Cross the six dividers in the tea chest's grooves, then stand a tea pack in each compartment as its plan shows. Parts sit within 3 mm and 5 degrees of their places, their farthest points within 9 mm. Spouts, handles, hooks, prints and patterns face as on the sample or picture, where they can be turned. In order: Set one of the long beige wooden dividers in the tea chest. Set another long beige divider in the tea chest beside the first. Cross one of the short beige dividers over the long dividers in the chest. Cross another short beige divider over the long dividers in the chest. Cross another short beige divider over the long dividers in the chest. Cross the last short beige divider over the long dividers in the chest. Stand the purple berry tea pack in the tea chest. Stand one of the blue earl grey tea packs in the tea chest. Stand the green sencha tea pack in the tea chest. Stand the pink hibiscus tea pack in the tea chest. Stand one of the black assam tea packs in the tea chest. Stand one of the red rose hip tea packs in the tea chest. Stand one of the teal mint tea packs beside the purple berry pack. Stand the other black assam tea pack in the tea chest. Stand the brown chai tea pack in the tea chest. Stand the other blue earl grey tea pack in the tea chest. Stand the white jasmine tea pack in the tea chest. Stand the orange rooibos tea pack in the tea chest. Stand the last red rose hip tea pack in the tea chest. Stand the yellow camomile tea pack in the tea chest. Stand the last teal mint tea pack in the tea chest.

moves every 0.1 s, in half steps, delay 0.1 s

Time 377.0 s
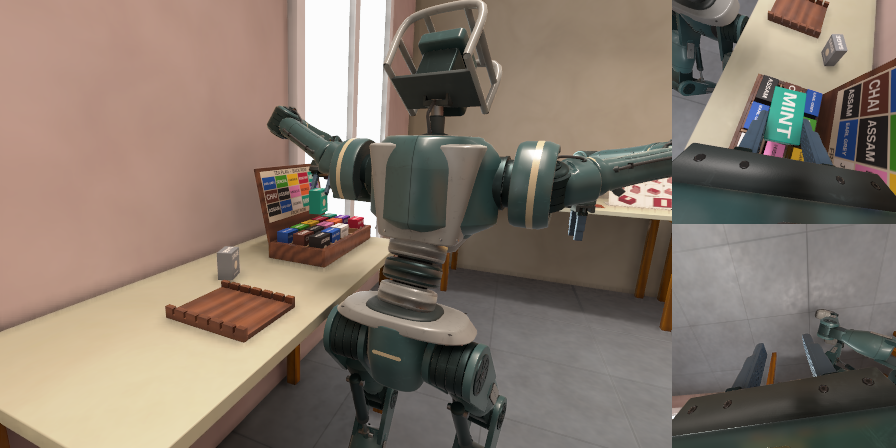C513 R681567516501600500466501406051e686505441 L491547585476577440407500537043e464488556

B553497475
B543498479
B531498484
B519499490
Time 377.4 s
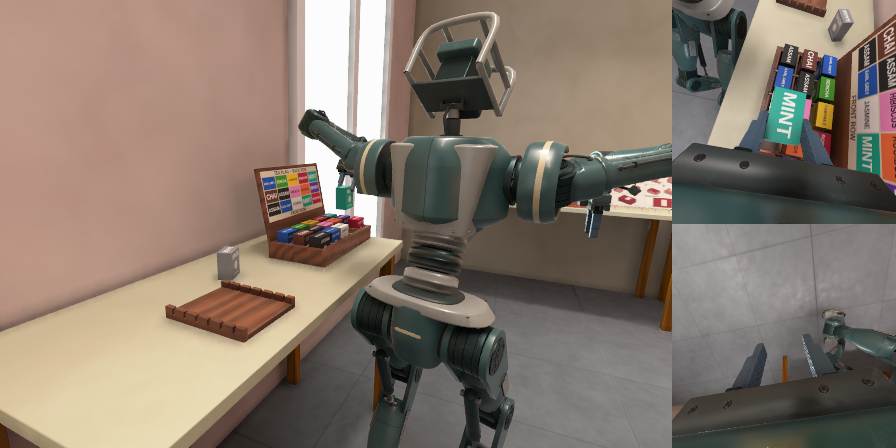C513 R696567524501600500460500409051e696505448 L512547605472576442410500543043e483488578

hold
hold
hold
hold
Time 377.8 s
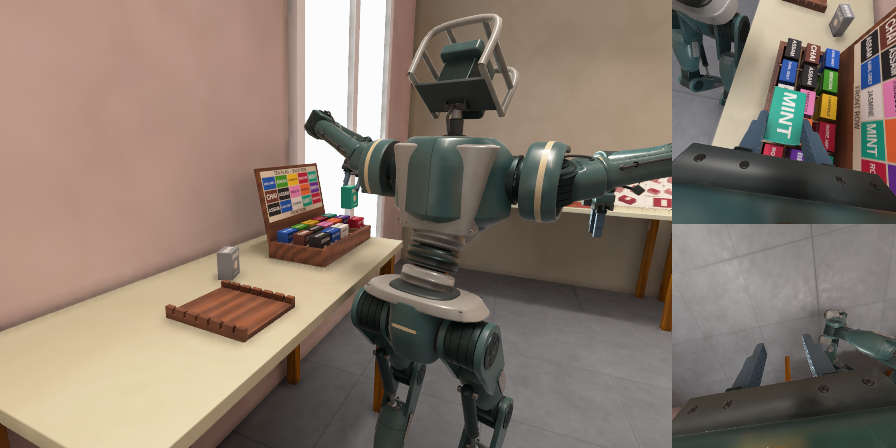C513 R697567524501600500459501409051e697505449 L513547606472577442410500544043e484488579

hold
hold
hold
L501524498
L499550497499500502500
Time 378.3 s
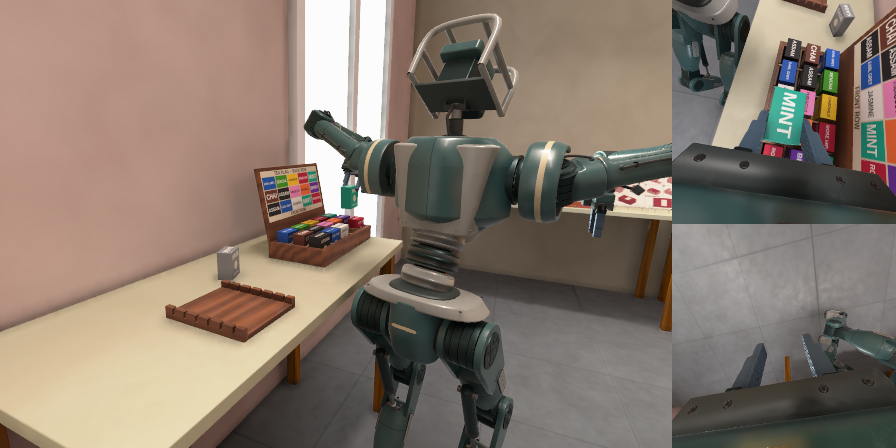C513 R697567524501600500459501409051e697505449 L513547606472577442410500544043e484489580

L497570497
L499578497499500502500
L500566500
L500548500
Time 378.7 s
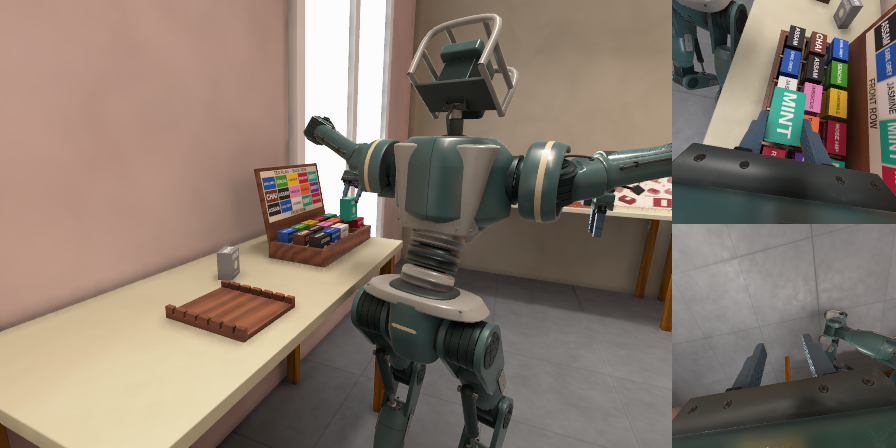C513 R697567524501600500459501409051e697505449 L513562606471576442410500544043e484495583

L500526500
L500512500
hold
hold
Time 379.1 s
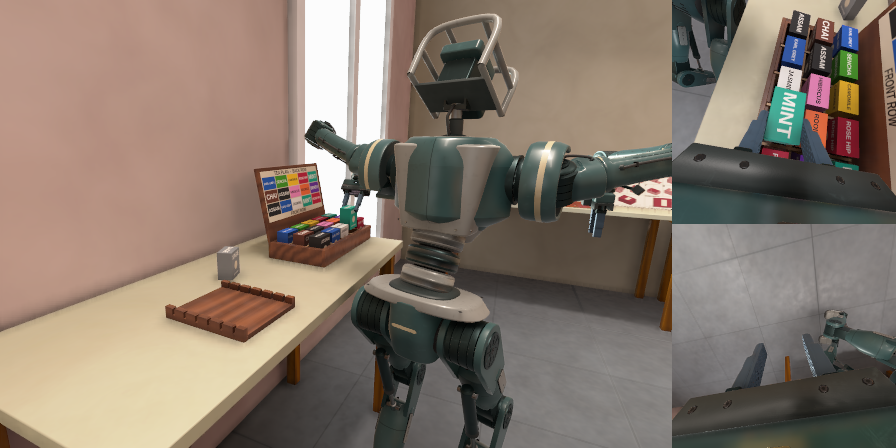C513 R697567524501600500459501409051e697505449 L513568606471576442410499544043e484497584

hold
L500516500
L500534500e509506510
L502548501
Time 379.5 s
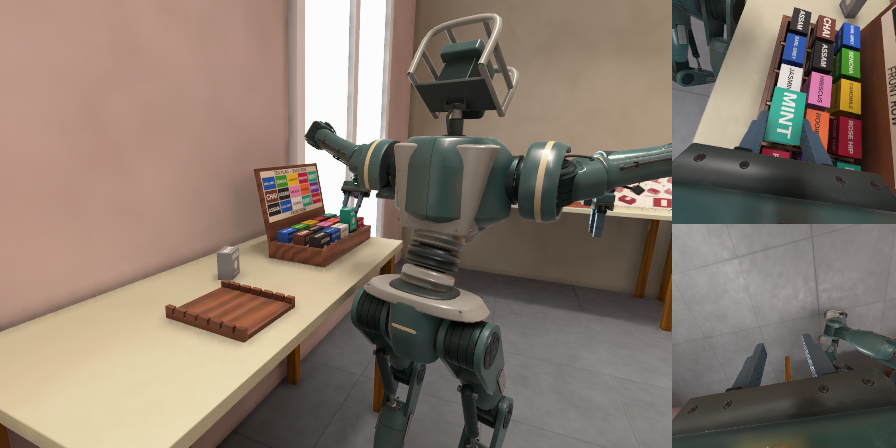C513 R697567524501600500459501409051e697505449 L513571606471576442410500544043e485498585

L501550503
L499542502502500501500
L500532500
L503518499
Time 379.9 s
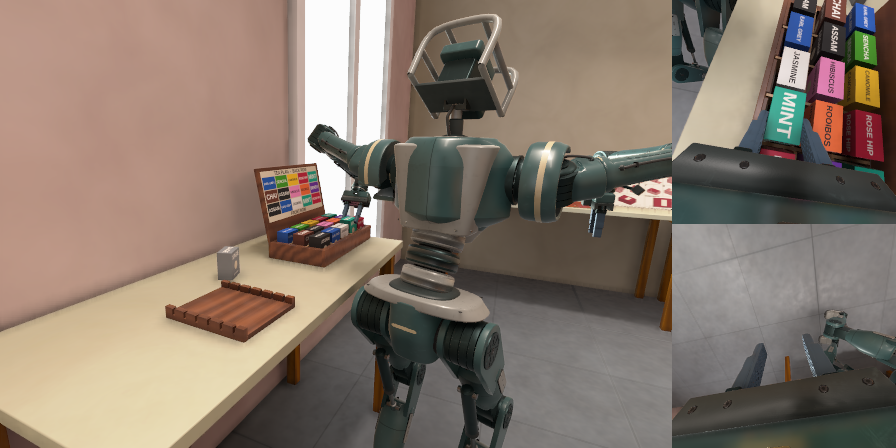C513 R697567524501600500459501409051e697505449 L513580606471576442410499544043e487500588

L502508501
hold
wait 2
L500502500
L502504501500500500507
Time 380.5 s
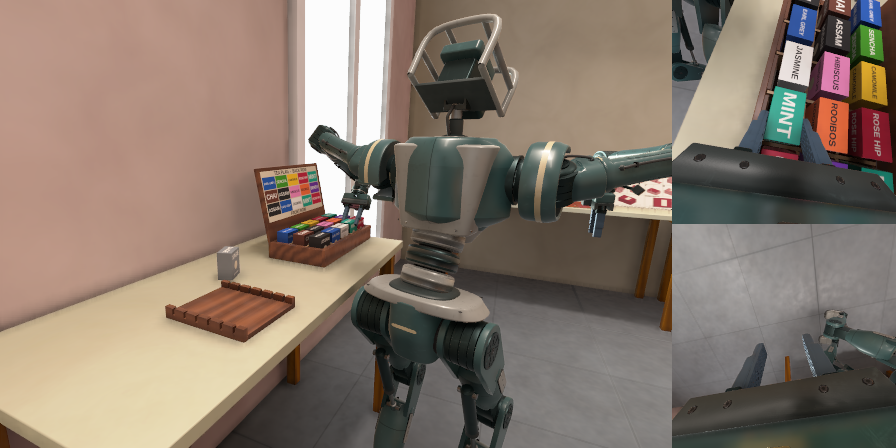C513 R697567524501600500459501409051e697505449 L513581606471576442410499544043e488501588

hold
hold
hold
L500496500
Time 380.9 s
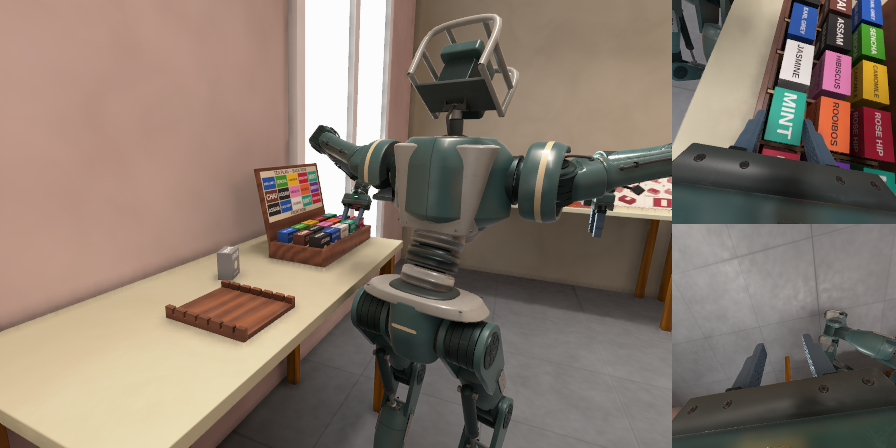C513 R697567524501600500459501409051e697505449 L513582606471576442410499544050e488501589

L500470500
L500438500500500500520
L502410501
L507398503
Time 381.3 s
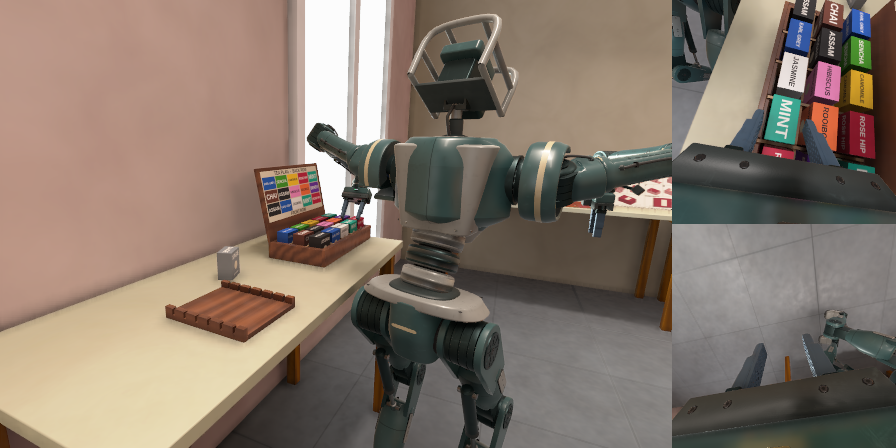C513 R697567524501600500459501409051e697505449 L514570606471577443410499544064e485497585

L524398511
L542408518e541448505
L568440518e562452522
L588478506e568466528
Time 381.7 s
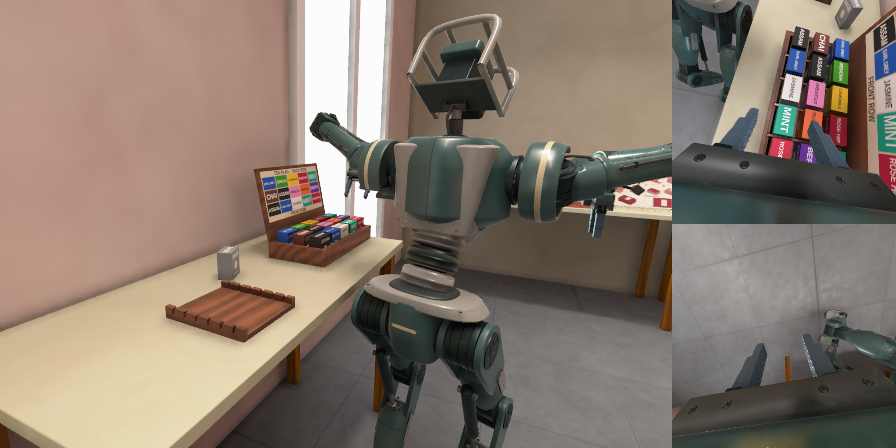C513 R697567524501600500459501409051e697505449 L523552609471577443410499544070e492487586

L578498466
L555504429
L529512430
L516520453
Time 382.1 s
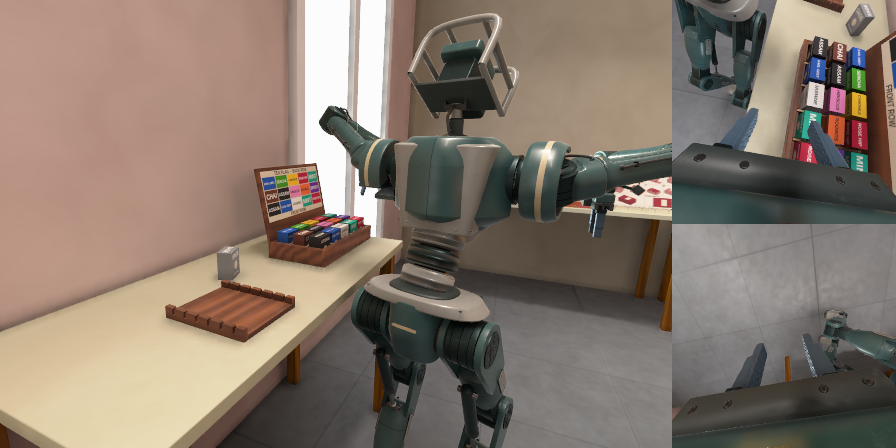C513 R697567524501600500459501409051e697504449 L535552599470576443410498545070e496484586

L507516475
hold
hold
hold
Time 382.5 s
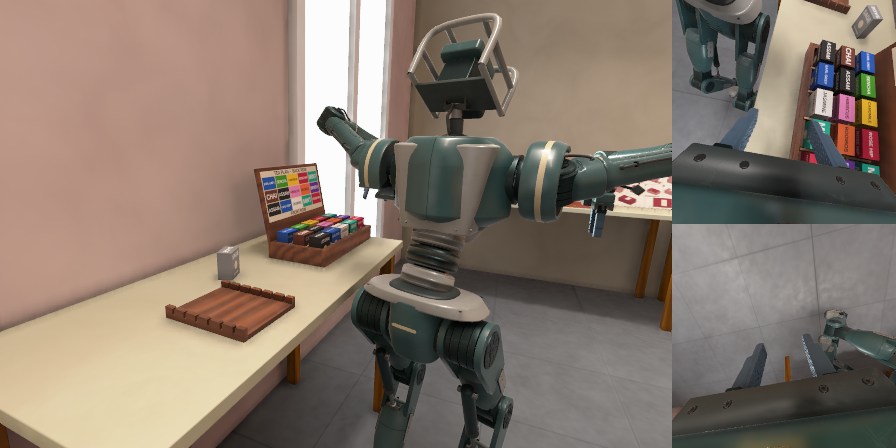C513 R697567524501600500459501409051e697504449 L536554595471576443410499544070e495485586

hold
hold
L500502500
hold
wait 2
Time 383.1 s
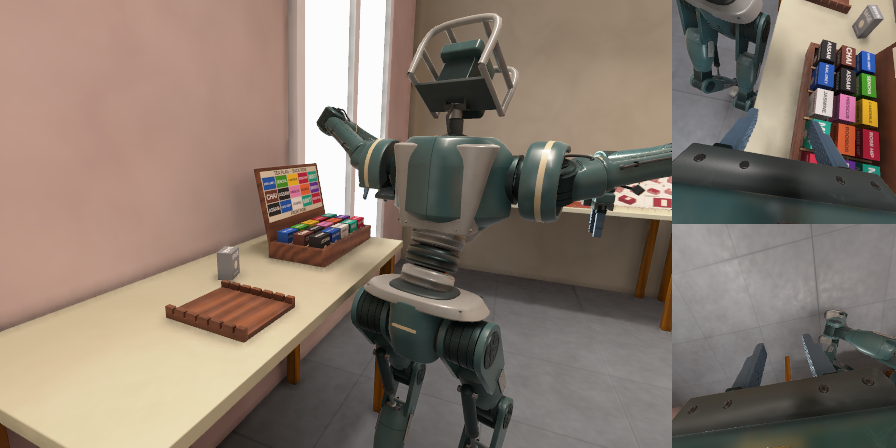C513 R697567524501600500459501409051e697504449 L536554595471576443410499544070e495485586

hold
hold
hold
hold
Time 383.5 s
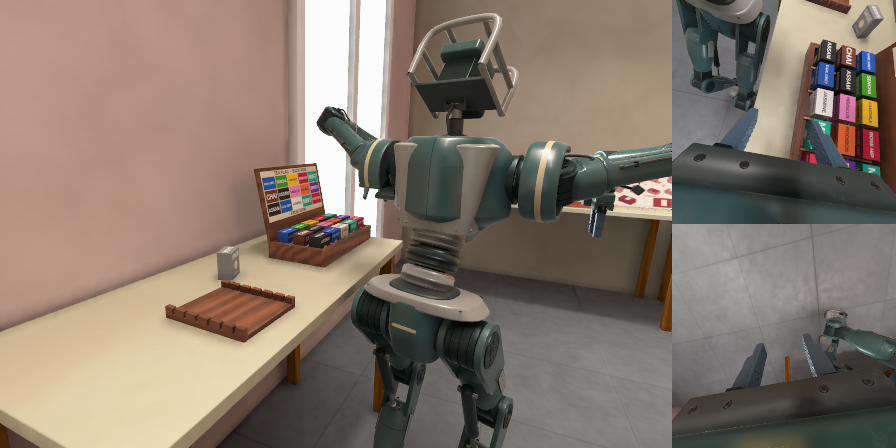C513 R697567524501600500459501409051e697504449 L536554595471576443410499544070e495485586

hold
hold
hold
hold
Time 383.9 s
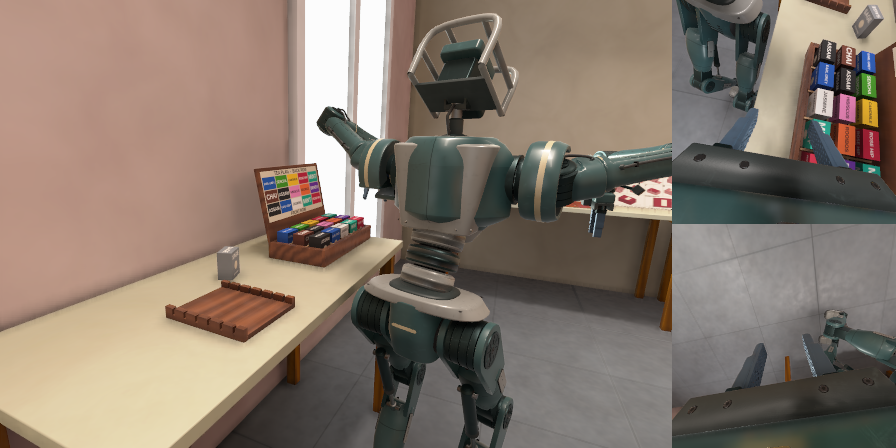C513 R697567524501600500459501409051e697504449 L536554595471576443410499544070e495485586

done
